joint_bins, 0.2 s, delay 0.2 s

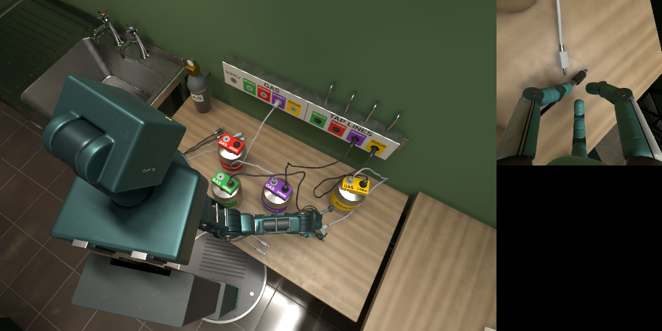R joints 75 10 71 27 -59 87, 197 -417 61, -19 -36 -91, -98 1 20, 26, tips 0 -21 152, 18 11 152, -18 10 152. Torso joints 817. Base. Camera -86 -217 1293, 40 10 -91, 18 -98 -2

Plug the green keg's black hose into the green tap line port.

129 136 107 132 140 121 44 128 128 128 128 128 128 128 128 128 128 128 128 128
